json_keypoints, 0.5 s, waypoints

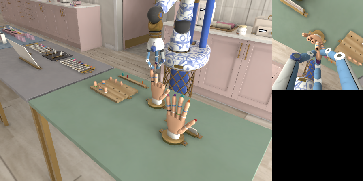R 531 -37 224, 3 9 -100, -36 -93 -9, 11, tips 0 -12 145, 14 8 146, -12 7 146. Base. Camera 1477 210 622, -82 -31 -49, -36 93 2
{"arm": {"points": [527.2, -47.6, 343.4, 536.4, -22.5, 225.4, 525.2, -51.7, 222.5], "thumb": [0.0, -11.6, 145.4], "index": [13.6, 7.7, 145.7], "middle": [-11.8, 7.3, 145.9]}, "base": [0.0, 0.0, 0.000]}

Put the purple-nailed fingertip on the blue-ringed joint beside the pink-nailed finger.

{"arm": {"points": [529.0, -38.8, 337.7, 533.1, -23.7, 218.3, 526.2, -42.9, 217.4], "thumb": [0.0, 1.0, 138.6], "index": [-7.2, -0.9, 133.6], "middle": [8.5, -0.9, 133.8]}, "base": [0.2, 0.0, 0.000]}
